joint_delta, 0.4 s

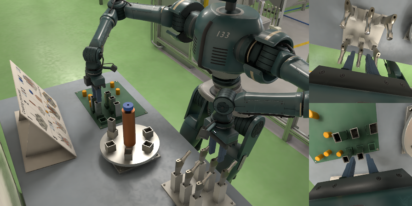R joints 95 62 -113 102 -92 71 46, 443 -327 111, 0 0 -100, 10 99 0, 32. L joints 112 71 -122 133 -93 77 -126, 327 275 168, 1 0 -100, -11 -99 0, 33. Torso joints 456. Base. Camera 945 751 895, -50 -65 -57, -80 60 1

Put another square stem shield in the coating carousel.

R494497499497497495503500 B500500500
